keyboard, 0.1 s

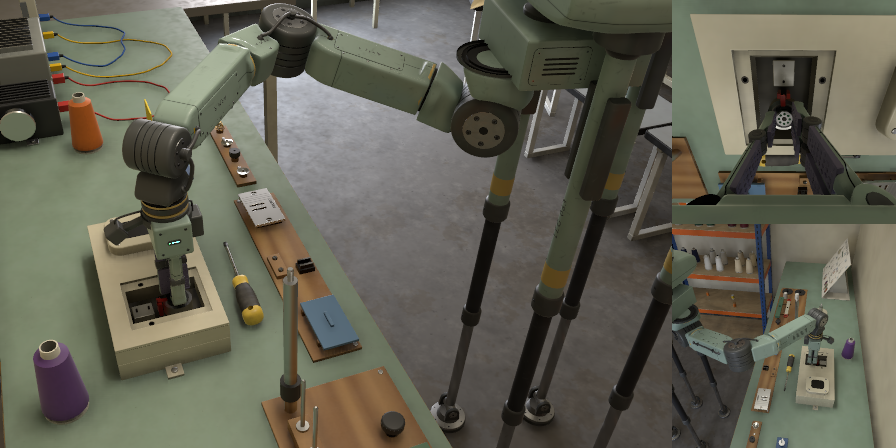R -213 752 801, 0 100 0, -38 0 93, 19. Base. Camera 1626, 2 61 79, 100 -4 0

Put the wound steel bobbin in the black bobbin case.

> s1 x6
